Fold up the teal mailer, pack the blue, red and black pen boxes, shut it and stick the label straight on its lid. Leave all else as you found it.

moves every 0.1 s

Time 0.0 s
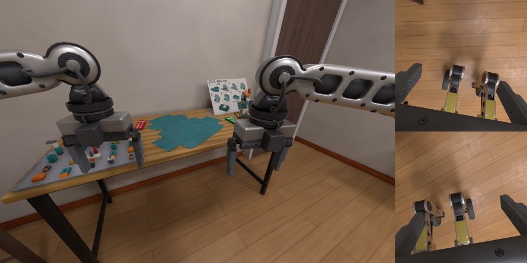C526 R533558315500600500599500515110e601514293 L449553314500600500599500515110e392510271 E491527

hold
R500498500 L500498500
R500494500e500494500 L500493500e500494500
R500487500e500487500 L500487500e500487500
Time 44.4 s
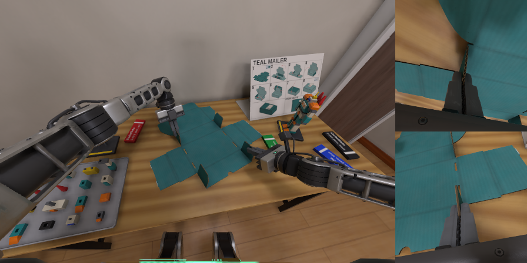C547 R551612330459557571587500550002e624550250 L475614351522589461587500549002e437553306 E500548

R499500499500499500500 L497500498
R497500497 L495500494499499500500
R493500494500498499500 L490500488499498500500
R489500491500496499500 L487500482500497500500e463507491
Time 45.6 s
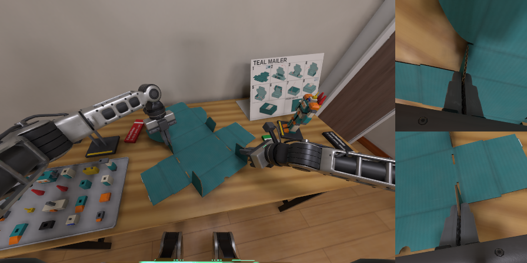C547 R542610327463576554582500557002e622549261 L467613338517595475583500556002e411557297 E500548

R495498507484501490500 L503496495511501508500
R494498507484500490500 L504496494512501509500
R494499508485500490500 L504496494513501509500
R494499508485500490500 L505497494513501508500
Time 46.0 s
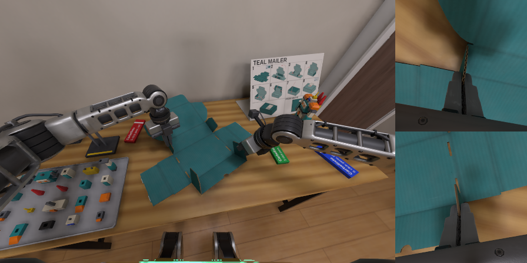C547 R540610330477591534582500557002e614550275 L469611335504600493582501557002e409556296 E500548

R494500508485501490500 L505498494513501508500
R494501508485501490500 L505498494513501509500
R494502508485501491500e473496530 L505498493513501509500
R494503508485501491500 L505499493513501509500
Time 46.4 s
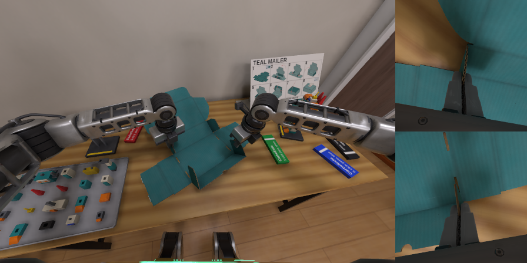C547 R538609333490598514582500557002e603549289 L470610333492599511582500557002e410556296 E500548

R494504508486501490500 L505500493512501509500
R494505508486501490500 L505500494512501509500e511499506
R494507508486501491500 L505500494513501509500
R494507508486501491500 L505501494513501509500
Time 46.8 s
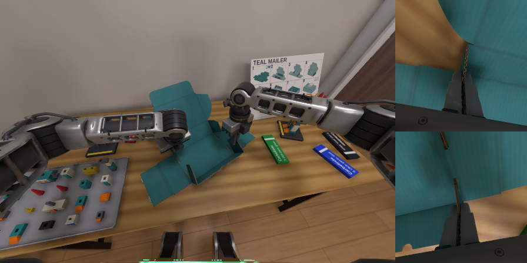C547 R536610337508599488583500556002e588548299 L472610330477592533582500557002e414556299 E500548

R495508507486501490500 L505502493512501509500
R495509507486500490500 L505502493512501509500
R495510506486500490500 L505502494513501509500
R496511506486501491500 L505503494513501509500
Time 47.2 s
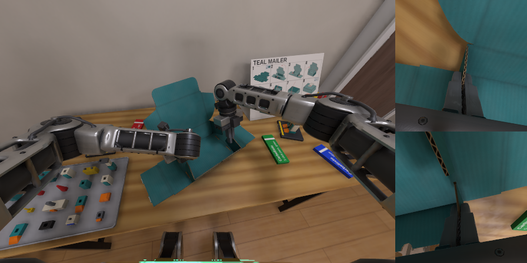C547 R534612340523591466582500557002e569548306 L474611327465579550582500557002e422559300 E500548

R497510505488501492500 L504504494513501509500
R497509503492501494500 L505504494512501509500e523501505
R499507501496500497500 L505505494512501509500e532484513
L505505495512501509500e541472517
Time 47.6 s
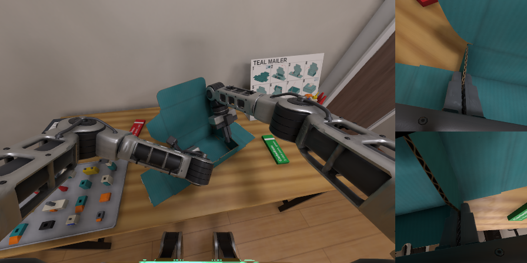C547 R533614342531583454583500556002e552550307 L476612325457565563582500557002e433558303 E500548

L504505496511501508500e542473513
L503504497509500507500e537481507
L501503499505500504500e523489503
L501504499
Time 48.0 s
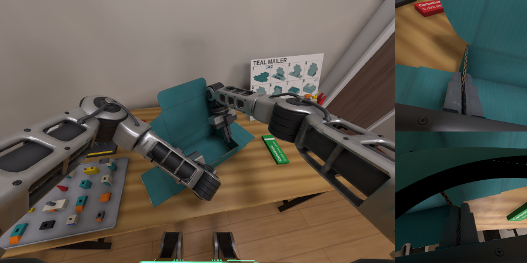C547 R533614342532583454582500557002e552550308 L477613323451551571582500557002e446549308 E500548

hold
hold
R500500500500500500500
hold
hold
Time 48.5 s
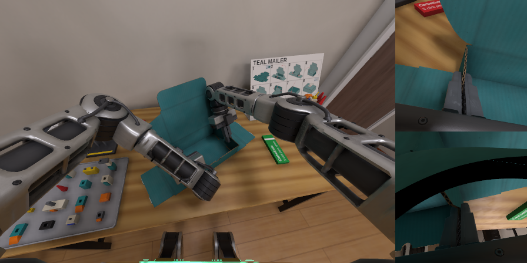C547 R533614342532583454582500557002e552550308 L477613323451551571582499557002e446548308 E500548

hold
R500501501500500500534
hold
hold
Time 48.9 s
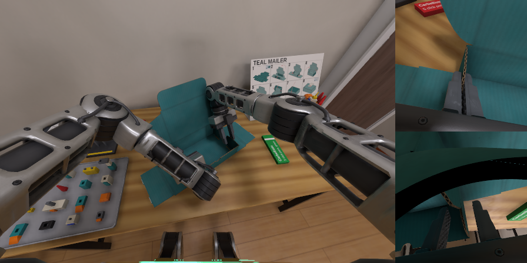C547 R533614342532583454582500557034e551550307 L477613323451551571582499557002e446548308 E500548

hold
hold
R500495499500501500500
R500486499
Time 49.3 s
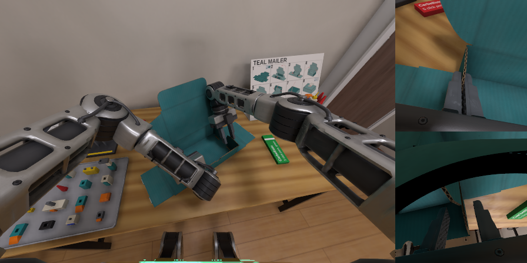C547 R533612341532583454583500556036e552549308 L477613323451551571582499557002e446549308 E500548

R500476500500501501500
R501468500e514480505
R505473505502500501500e515476503
R511486511505500503500e516482502
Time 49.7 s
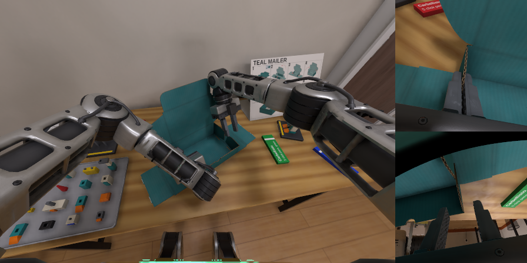C547 R534601343530585456583500556036e558542309 L477613323452551571582499557002e447549308 E500548

R521502520509500507500e523491500
R530514530513499510500e529497497
R534520535516499511500
R534520535516499511464
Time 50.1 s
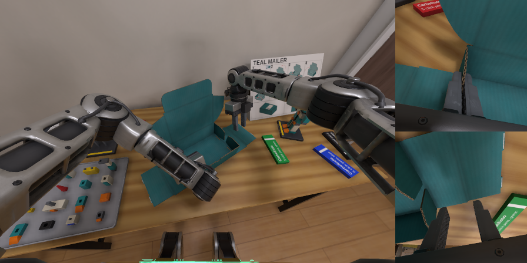C547 R547607356517595474582501557033e570540308 L477613323452551572583499556002e446548307 E500548

R534520535516499511500
R534521535517499511500
R529517530514499509500
R521513523511500507500
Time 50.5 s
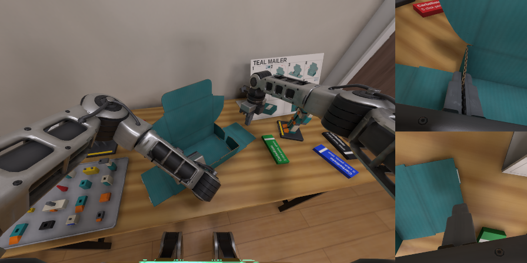C547 R560615370502600496581501558000e579544305 L477613323452551572583499556002e446548308 E500548

R512507514507500504500
R505503505
hold
hold
hold
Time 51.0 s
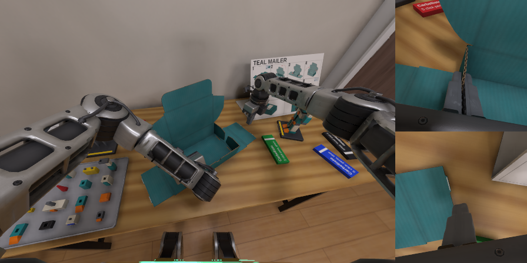C547 R562616372500600500581500558000e580545304 L477613323452551572583499556002e447549308 E500548

hold
hold
R499501501
hold
hold
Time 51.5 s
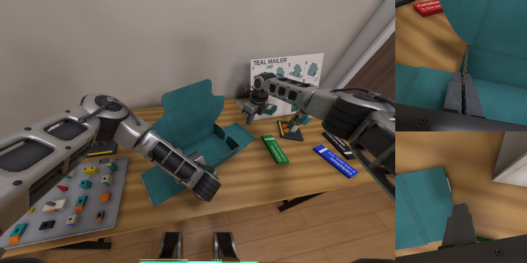C547 R562616372500600500581500558000e580545304 L477613323452551572583499556002e447548307 E500548

hold
R503508498500501501500
R505517496
R504521497500501500500
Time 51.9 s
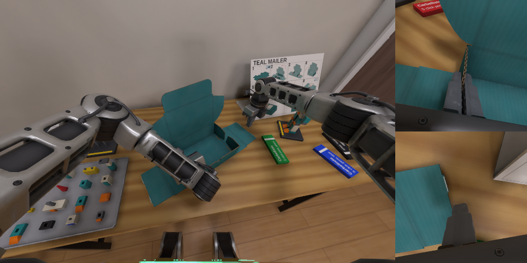C547 R564621371499600500582500557000e581547303 L477613323452551572583499556002e446549308 E500548

R500520499
R496512497
R493504495
R494500496
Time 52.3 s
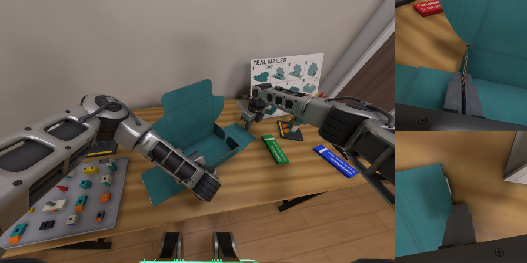C547 R562625370500600501582500557000e580550303 L477613323452551572583499556002e446549308 E500548

R498496499
R497485499
R495474498
R493470496
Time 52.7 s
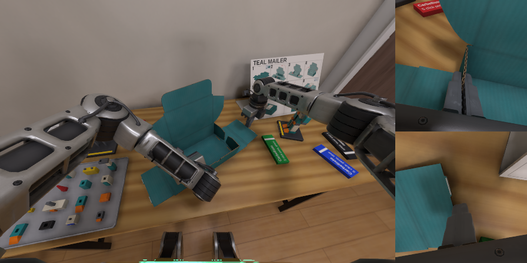C547 R561617369500600501582500557000e583547302 L477613323452551571583499556002e446549307 E500548

R491470494
R489471492
R487472491e508484500
R486474490
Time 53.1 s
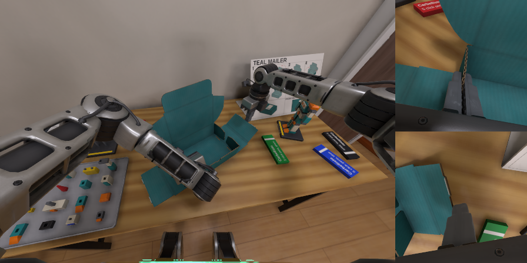C547 R556604366500600501582500557000e588540302 L477613323452551571582499557002e447549307 E500548

R484476489
R482478488
R484482490
R501494502
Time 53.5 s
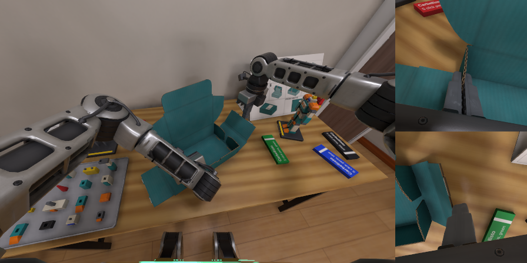C547 R550596361500600501582500557000e590536301 L477613323451551571582499557002e447549308 E500548

R521508514
R528523519
R526534518
R518541514
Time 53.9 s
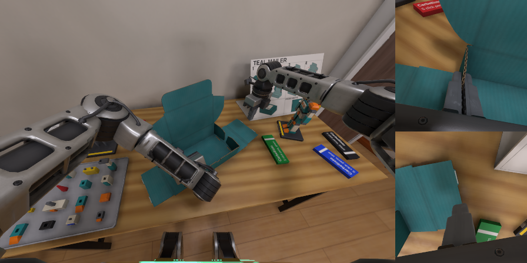C547 R561607369499600500582501557000e587540302 L478613323452551571583499556002e447549307 E500548

R511544508 L499504499
R505542504
R502535502
R500520500
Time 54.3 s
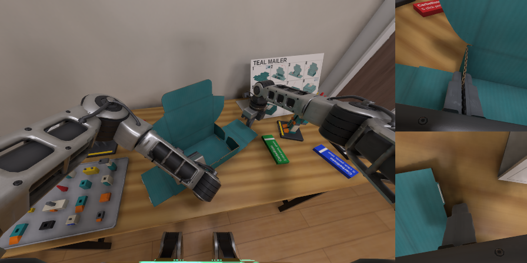C547 R563623370499600500582501557000e580549303 L478613323452551571583499556002e447549307 E500548

R500506500
hold
hold
R497500497
R495499494e507496499
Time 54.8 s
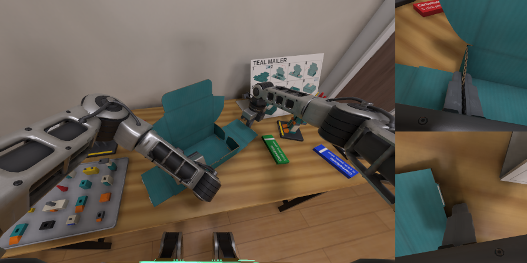C547 R562624370500600500582500557000e581550302 L478613323452551571583499556002e447549307 E500548

R496496495
R497490497
R494481496
R490473494
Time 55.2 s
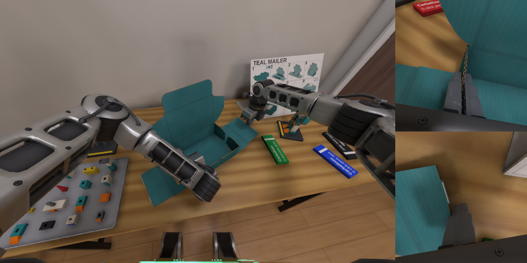C547 R561621368500600501582500557000e584547302 L478613323452551572583499556002e447549307 E500548

R487471492
R485472490
R483474488
R481476487
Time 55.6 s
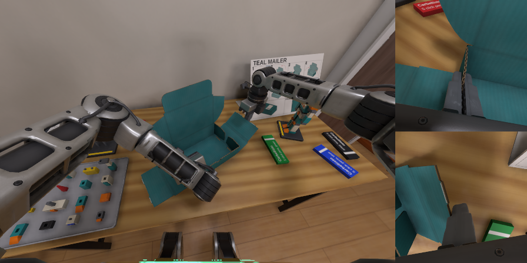C547 R554606364500600501582500557000e589541301 L478613323452551571583499556002e447549307 E500548

R479479486e504488500
R482484488
R499495500
R519508513
